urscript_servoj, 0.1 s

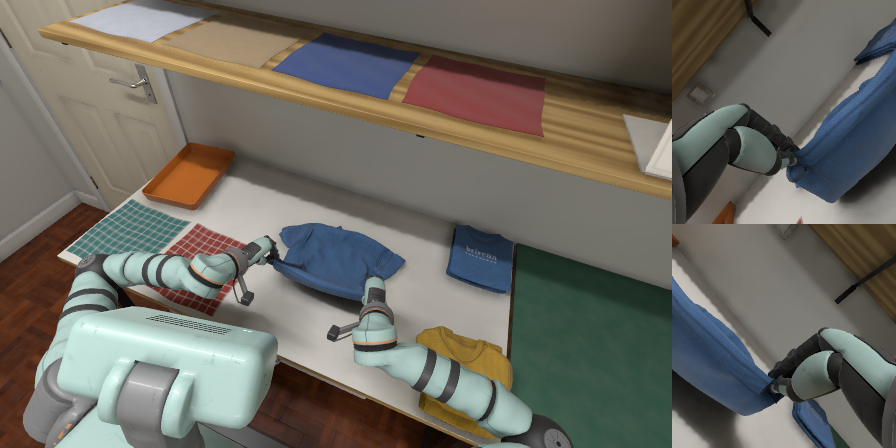R joints 78 67 -53 138 57 -96 107, 528 -119 964, 46 10 -88, 86 18 47, 0, tips 9 33 104, 18 41 105, 3 43 106. L joints 64 61 -37 139 58 -101 97, 527 132 963, 46 -9 -88, -86 18 -47, 0, tips 11 -35 104, 18 -42 106, 4 -39 105. Torso joints 147. Base. Camera 103 -170 1641, 64 22 -74, 38 -92 5
servoj([1.3643, 1.1669, -0.9244, 2.4150, 0.9998, -1.6794, 1.8730]) # right
rq_move(255) # right
set_thumb([0.009, 0.033, 0.104]) # right
set_index([0.018, 0.041, 0.105]) # right
set_middle([0.003, 0.043, 0.106]) # right
servoj([1.1246, 1.0631, -0.6444, 2.4188, 1.0159, -1.7647, 1.6969]) # left
rq_move(255) # left
set_thumb([0.011, -0.035, 0.104]) # left
set_index([0.018, -0.042, 0.106]) # left
set_middle([0.004, -0.039, 0.105]) # left
set_torso([0.147])
set_base([0.000, 0.000, 0.0000])

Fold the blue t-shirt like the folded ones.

servoj([1.3546, 1.1663, -0.9517, 2.4454, 1.0702, -1.7226, 1.9069]) # right
set_thumb([0.019, 0.070, 0.080]) # right
set_index([0.015, 0.015, 0.088]) # right
set_middle([0.004, 0.028, 0.096]) # right
servoj([1.1154, 1.0637, -0.6698, 2.4481, 1.1083, -1.8320, 1.7497]) # left
set_thumb([0.019, -0.072, 0.079]) # left
set_index([0.014, -0.014, 0.088]) # left
set_middle([0.005, -0.026, 0.096]) # left
set_base([0.000, 0.000, -0.0001])
